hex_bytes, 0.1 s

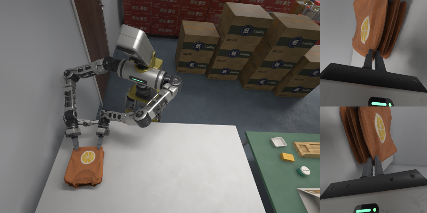R -423 1011 429, 27 52 -81, 5 -85 -52, 7. L -289 1011 443, -11 52 -85, -5 85 53, 9. Base. Camera 1892, 8 78 62, 100 -10 0

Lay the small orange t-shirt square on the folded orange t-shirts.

7FA80A7FD80080780DE7F7FF7F67FF800800800E65800800800
